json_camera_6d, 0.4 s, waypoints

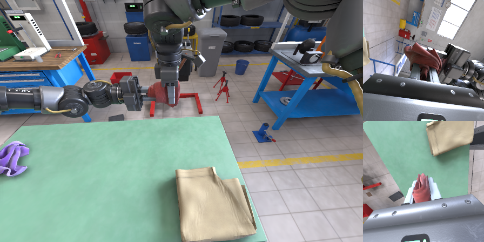R -33 -82 481, 0 71 70, 0 70 -71, 26. L -69 -92 469, 100 0 1, 0 -78 -63, 14. Base. Head 0 45. Camera 1507, 0 -71 -71
{"right": {"position": [-0.033, -0.082, 0.481], "rotation": [1.000, -0.001, 0.002, 0.002, 0.705, -0.709], "gripper": 0.026}, "left": {"position": [-0.069, -0.092, 0.469], "rotation": [-0.007, -0.628, 0.779, 0.002, -0.779, -0.628], "gripper": 0.014}, "base": [0.000, 0.000, 0.000], "head": [0.000, 0.785]}

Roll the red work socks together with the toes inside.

{"right": {"position": [-0.032, -0.083, 0.482], "rotation": [1.000, 0.009, 0.000, -0.006, 0.707, -0.707], "gripper": 0.022}, "left": {"position": [-0.079, -0.090, 0.468], "rotation": [0.002, -0.630, 0.777, 0.001, -0.777, -0.630], "gripper": 0.014}, "base": [0.000, 0.000, -0.001], "head": [-0.001, 0.785]}
